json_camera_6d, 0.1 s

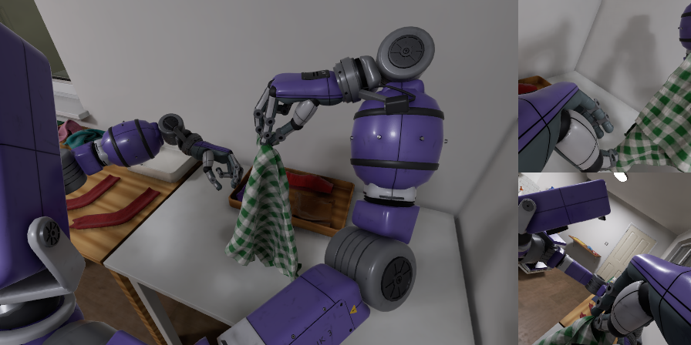R 13 -61 454, -47 67 58, -88 -43 -21, 0, tips 14 37 125, 24 48 125, 6 49 125, -10 43 56. L -85 29 690, 27 90 -35, -96 20 -21, 23, tips 15 -29 124, 24 -66 125, 6 -67 125, -10 -40 65. Base. Camera 1468, -3 -79 -61
{"right": {"position": [0.013, -0.061, 0.454], "rotation": [-0.107, 0.608, -0.787, -0.877, -0.430, -0.213], "gripper": 0.000, "thumb": [0.014, 0.037, 0.125], "index": [0.024, 0.048, 0.125], "middle": [0.006, 0.049, 0.125], "ring": [-0.010, 0.043, 0.056]}, "left": {"position": [-0.085, 0.029, 0.690], "rotation": [0.120, -0.390, -0.913, -0.956, 0.204, -0.213], "gripper": 0.023, "thumb": [0.015, -0.029, 0.124], "index": [0.024, -0.066, 0.125], "middle": [0.006, -0.067, 0.125], "ring": [-0.010, -0.040, 0.065]}, "base": [0.000, 0.000, 0.000]}

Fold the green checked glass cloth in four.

{"right": {"position": [0.013, -0.061, 0.454], "rotation": [-0.107, 0.608, -0.787, -0.877, -0.431, -0.214], "gripper": 0.000, "thumb": [0.017, 0.057, 0.118], "index": [0.021, 0.040, 0.122], "middle": [0.005, 0.040, 0.120], "ring": [-0.010, 0.043, 0.056]}, "left": {"position": [-0.065, 0.029, 0.680], "rotation": [0.077, -0.359, -0.930, -0.981, 0.139, -0.135], "gripper": 0.026, "thumb": [0.015, -0.026, 0.124], "index": [0.024, -0.068, 0.125], "middle": [0.006, -0.068, 0.126], "ring": [-0.010, -0.040, 0.067]}, "base": [0.000, 0.000, 0.000]}
